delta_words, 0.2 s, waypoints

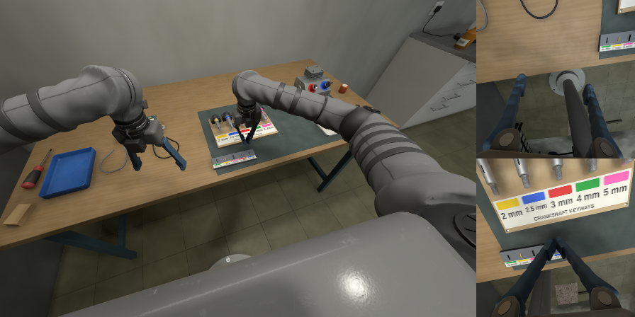R 35 537 494, 3 100 2, 96 -4 29, 0. L -239 435 298, 0 100 0, 100 0 1, 124. Camera 596, 0 80 60, 100 0 0

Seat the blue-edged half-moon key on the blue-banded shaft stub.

R left 26 up 19 away 48 tipaway 1 ccw 1 close 1 L right 0
